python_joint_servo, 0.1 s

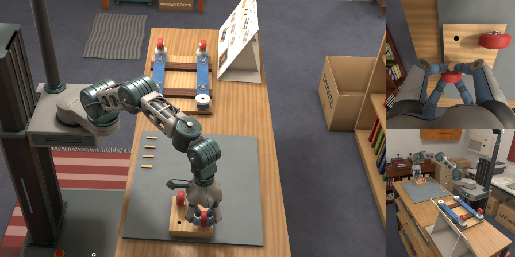R joints 41 6 48 56 1 73 -91, 541 -489 88, 4 -4 -100, 73 68 0, 28, tips 0 -23 156, 24 0 156, 0 23 157, -23 0 157. Torso joints 587. Base. Camera 496 -1451 1308, 0 75 -67, 100 2 2
arm.servo_j([0.712, 0.103, 0.841, 0.969, 0.015, 1.275, -1.580])
arm.gripper.move(0.028)
arm.move_thumb(0.000, -0.023, 0.156)
arm.move_index(0.024, 0.000, 0.156)
arm.move_middle(0.000, 0.023, 0.157)
arm.move_ring(-0.023, 0.000, 0.157)
torso.move(0.587)
base.move(0.000, 0.000, 0.000)

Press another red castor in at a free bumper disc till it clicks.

arm.servo_j([0.717, 0.096, 0.830, 0.917, 0.019, 1.337, -1.582])
arm.gripper.move(0.013)
arm.move_thumb(0.000, 0.004, 0.140)
arm.move_index(-0.014, 0.000, 0.130)
arm.move_middle(0.000, -0.017, 0.129)
arm.move_ring(0.017, 0.000, 0.129)
